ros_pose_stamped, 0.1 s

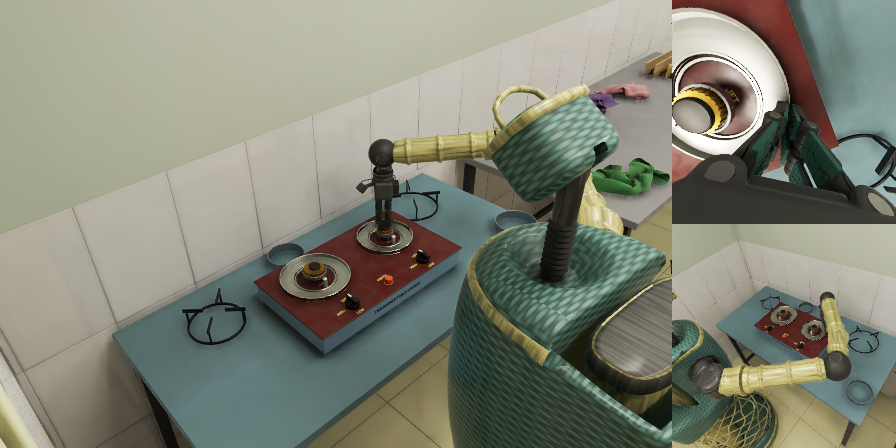R 806 -278 100, 0 0 -100, 78 -62 0, 4. Base. Camera -328 695 1080, 68 -47 -56, -60 -80 -6
pose: {position: {x: 0.8062, y: -0.2775, z: 0.1003}, orientation: {x: 0.901, y: 0.435, z: -0.001, w: 0.001}}
gripper: {position: 0.0042}
base: {forward: 0.0000, left: 0.0000, turn_left: 0.000}

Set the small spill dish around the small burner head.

pose: {position: {x: 0.8065, y: -0.2780, z: 0.0998}, orientation: {x: 0.900, y: 0.435, z: -0.001, w: 0.002}}
gripper: {position: 0.0142}
